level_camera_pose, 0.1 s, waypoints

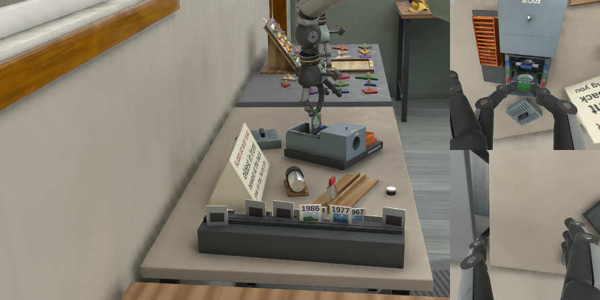R 307 506 2258, 0 100 0, 8 0 -100, 126, tips 0 -75 145, 23 74 147, 0 74 147, -23 74 147. L 240 549 1850, 9 99 10, -67 13 -73, 19, tips 0 17 144, 23 -104 128, 0 -20 147, -23 -103 128. Base. Camera 702, -2 34 94, 100 6 0
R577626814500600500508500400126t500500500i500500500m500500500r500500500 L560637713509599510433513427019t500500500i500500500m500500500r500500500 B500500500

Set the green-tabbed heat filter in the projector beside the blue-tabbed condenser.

R577627814500600500508500400126 L560638712513598515434520427005t500490496i500500499m500514495r500500499
